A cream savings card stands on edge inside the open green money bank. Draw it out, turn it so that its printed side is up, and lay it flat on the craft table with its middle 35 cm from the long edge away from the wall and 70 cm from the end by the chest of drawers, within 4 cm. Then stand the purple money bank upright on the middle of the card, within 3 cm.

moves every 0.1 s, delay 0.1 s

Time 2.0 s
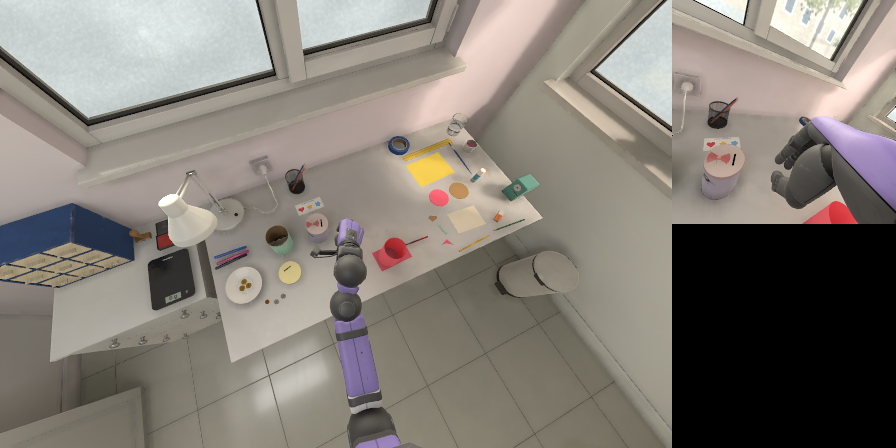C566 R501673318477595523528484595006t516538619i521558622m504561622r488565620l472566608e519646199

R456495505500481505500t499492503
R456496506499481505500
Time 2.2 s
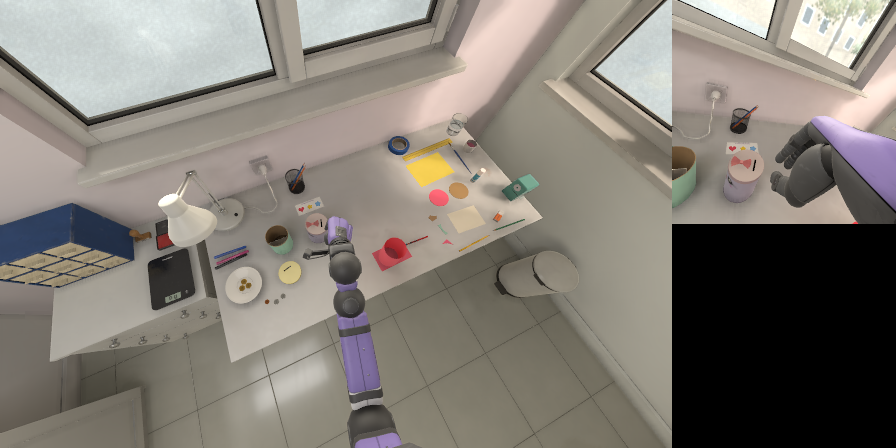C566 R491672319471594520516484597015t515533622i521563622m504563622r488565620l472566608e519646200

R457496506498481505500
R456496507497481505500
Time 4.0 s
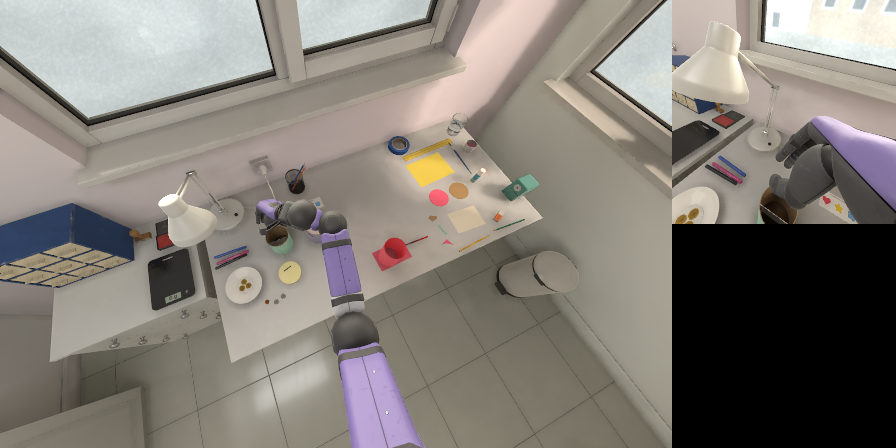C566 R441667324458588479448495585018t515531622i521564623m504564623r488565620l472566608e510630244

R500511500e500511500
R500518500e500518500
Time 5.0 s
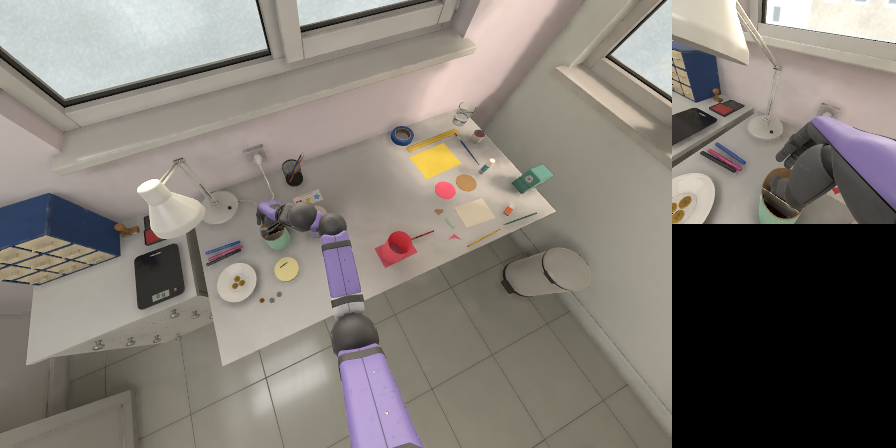C566 R441669324458588479448495585018t515531622i521564623m504564623r488565620l472566608e510629244

R500520500e500521500
R500520500e500521500
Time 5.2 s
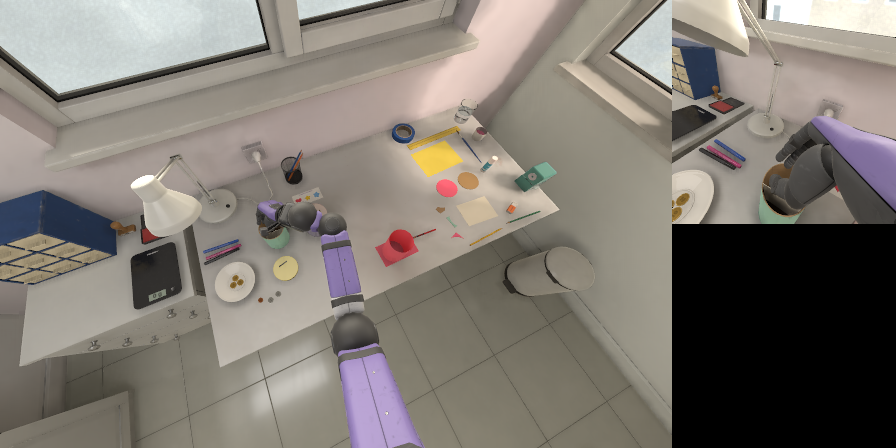C566 R441669324458588479448495585018t515531622i521564623m504564623r488565620l472566608e510630244

R500518500e500521501
R500513500e500518502
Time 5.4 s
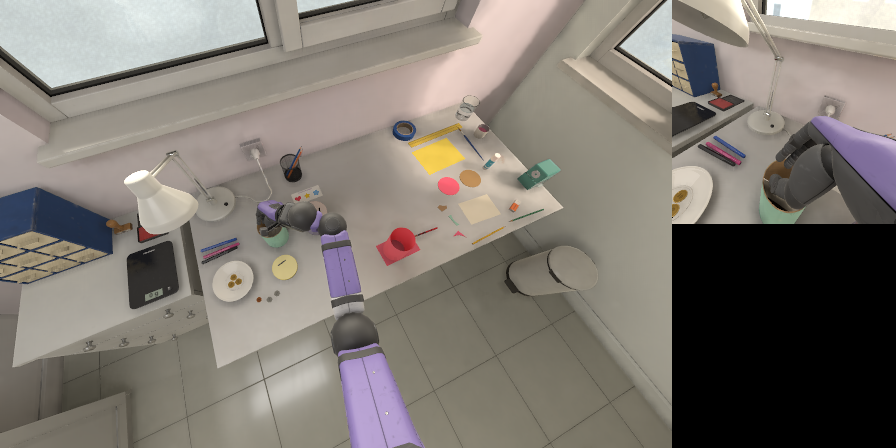C566 R441669324458588479448495585018t515531622i521564623m504564623r488565620l472566608e510630244

R500506501e500510501
hold
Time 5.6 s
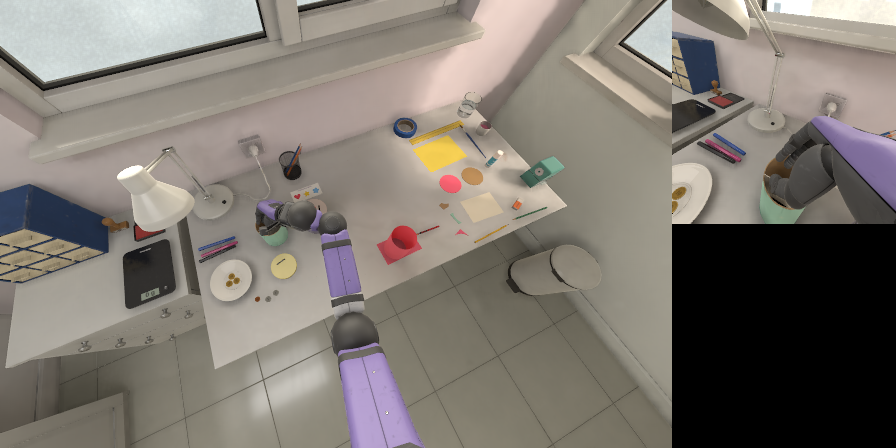C566 R441668324458588479448495585018t515531622i521564623m504564623r488565620l472566608e510629244

hold
hold
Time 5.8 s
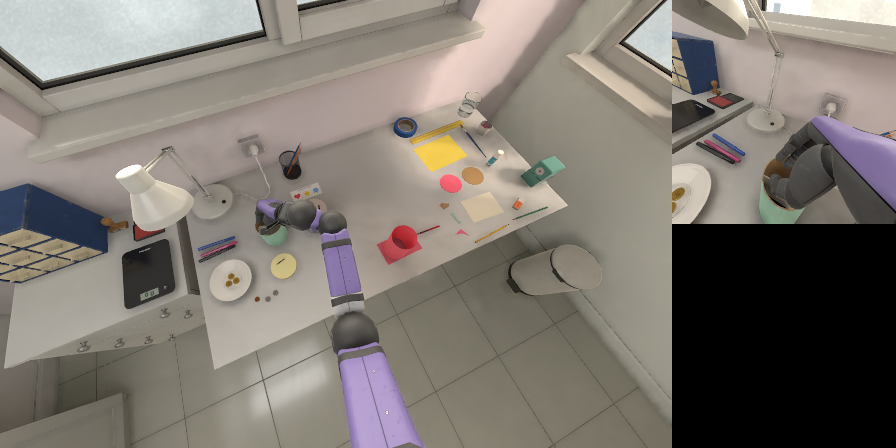C566 R441667324458588479448495585018t515531622i521564623m504564623r488565620l472566608e510630244

hold
R500505499500499500500
R500510498
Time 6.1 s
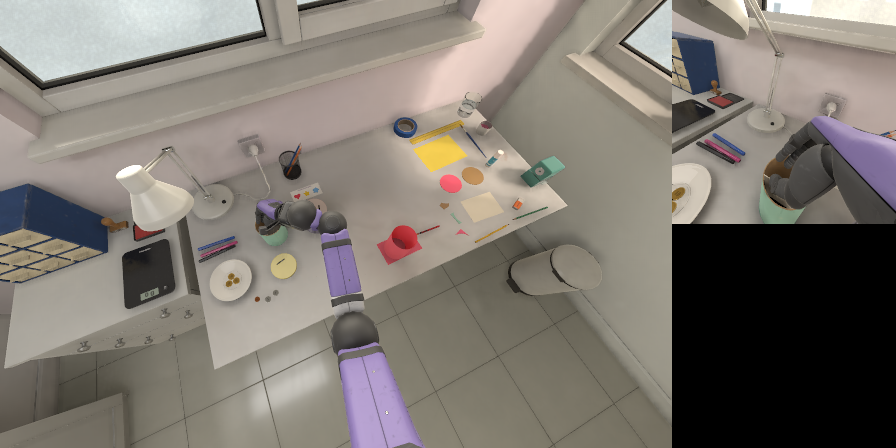C566 R441667324458588479448495585018t515531622i521564623m504564623r488565620l472566608e510629244

R499515499
R498517501501500500500
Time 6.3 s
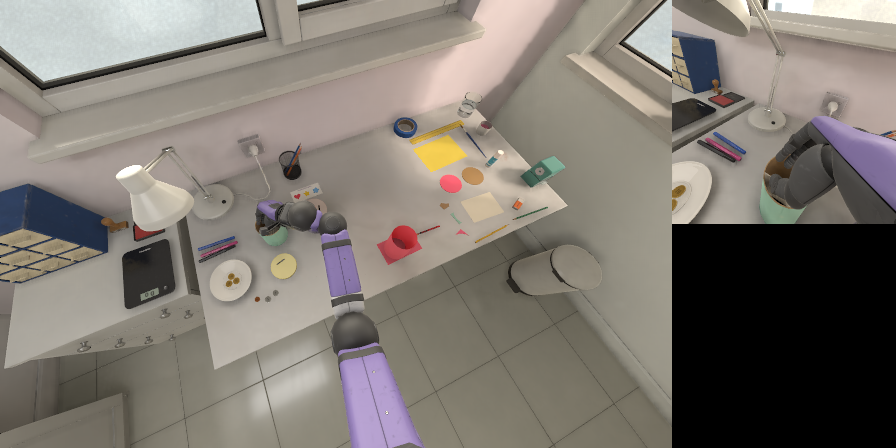C566 R441669324458588479447495585018t515531622i521564623m504564623r488565620l472566608e510630244

R497515504
R497513505
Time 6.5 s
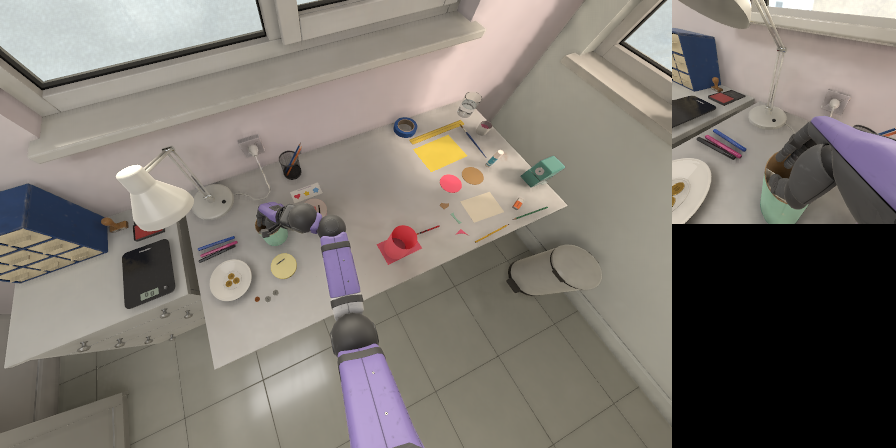C566 R440674324458588479447495584018t515531622i521564623m504564623r488565620l472566608e510630243

R496510507
R495508507
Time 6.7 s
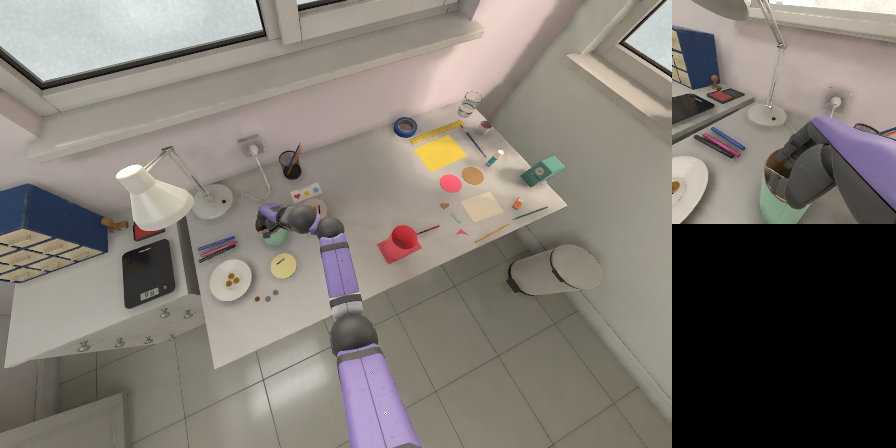C566 R440676325458588479447495585018t515531622i521564623m504564623r488565620l472566608e510630244

R495507506
R496506506
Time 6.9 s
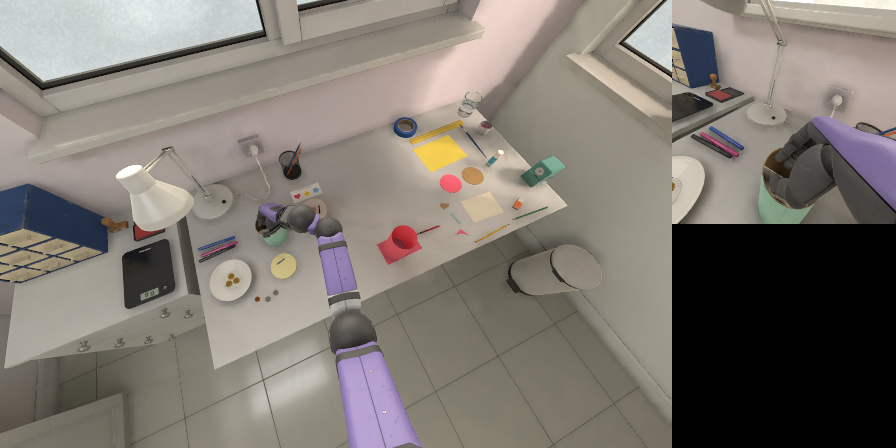C566 R439677326458588479447495585018t515531622i521564623m504564623r488565620l472566608e509629245

R498504503
hold
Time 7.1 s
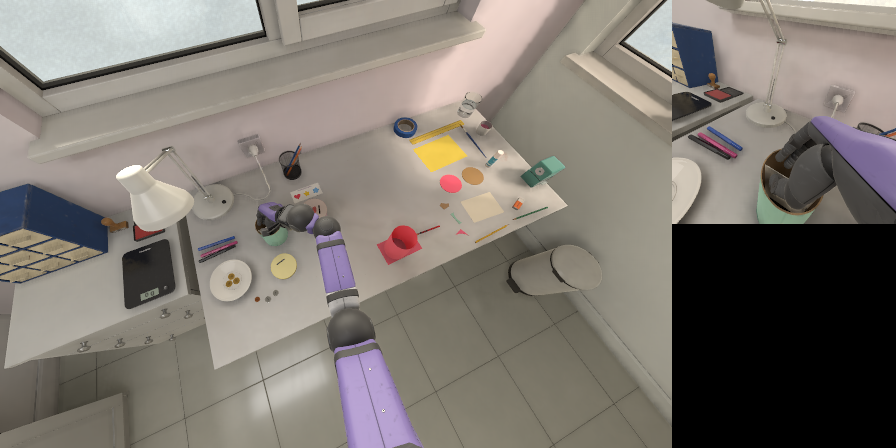C566 R438679327458588479447495585018t515531622i521564623m504564623r488565620l472566608e508628246

hold
hold
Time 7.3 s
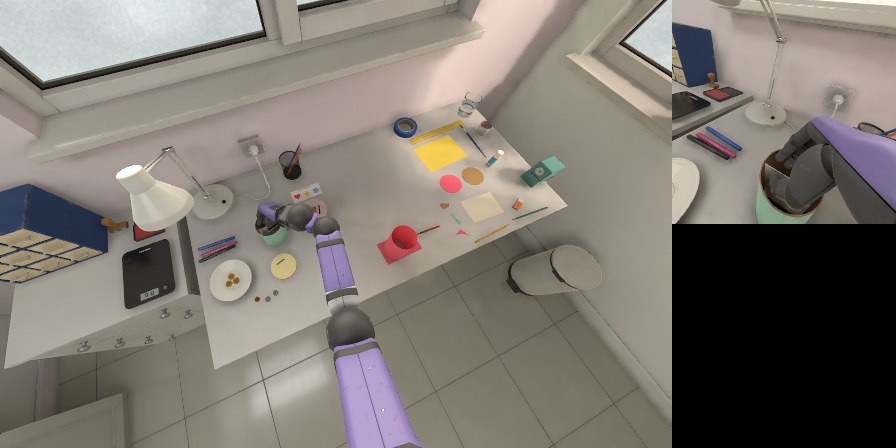C566 R438679328458588479447495585018t515531622i521564623m504564623r488565620l472566608e508628246

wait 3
Rt500505500i500497500m500496500r500494500l500496500
hold
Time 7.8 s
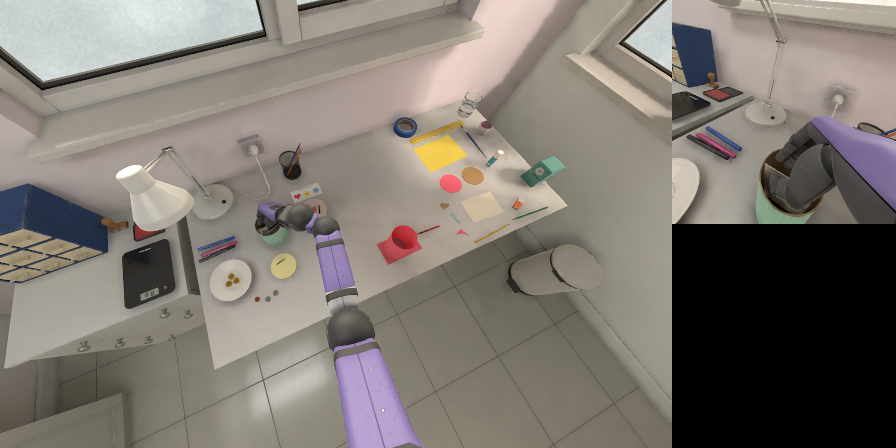C566 R438679328458588479447495585018t515531622i521564623m504564623r488565620l472566608e508628246

Rt500505500i500497500m500495500r500494500l500496500
Rt500504500i500497499m500495500r500494500l500496500
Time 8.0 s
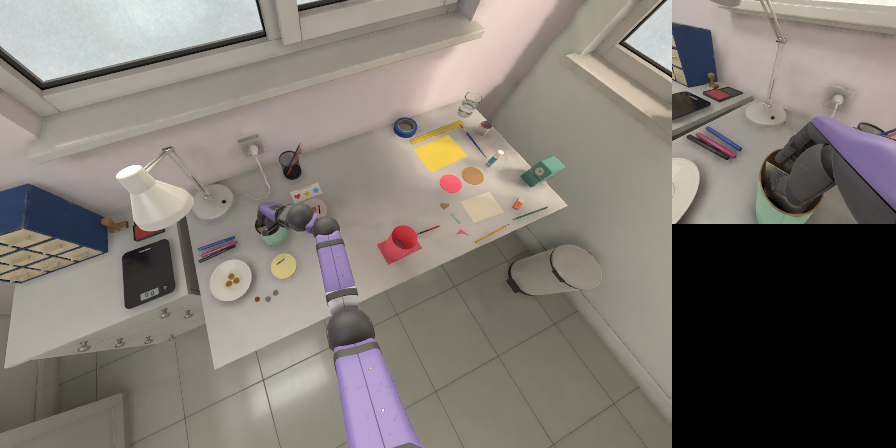C566 R438679328458588479447495585011t515535622i521561623m504560623r488560620l472563608e508628246

Rt500504500i500496499m500495500r500494500l500496500
Rt500504500m500495500r500494500l501496500
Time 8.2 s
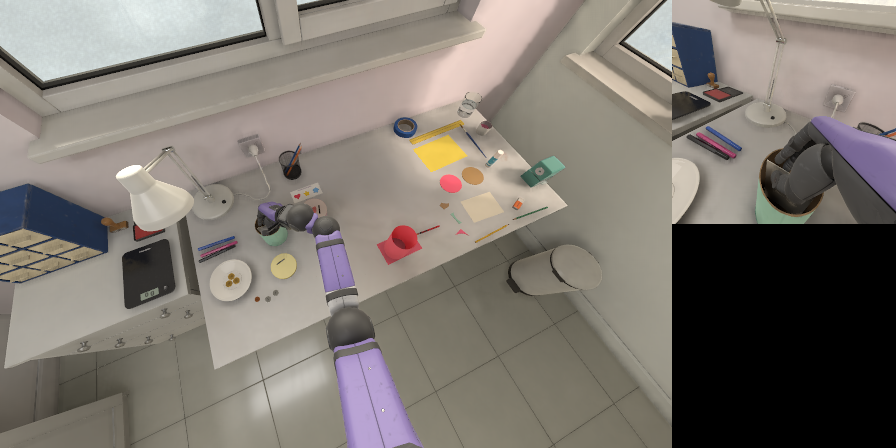C566 R438679328458588479447495585005t515538622i521559622m504557623r487555620l472560608e508628246

Rt500504500i500501500m500495500l501496500
Rt500504500m500496500l500496499
